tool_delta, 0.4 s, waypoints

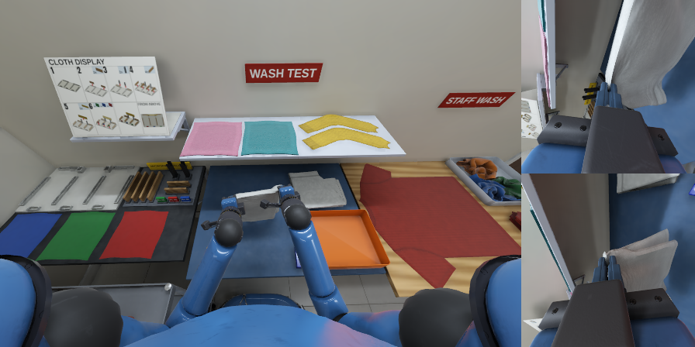R 86 599 415, -10 56 82, 17 82 -54, 7. L -111 599 368, -10 56 82, 17 82 -54, 4. Base. Head 0 50. Camera 1688, 0 77 64, 100 0 0

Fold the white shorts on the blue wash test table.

R509504491504500512499 L507491510505501512496 B500500500 E503501
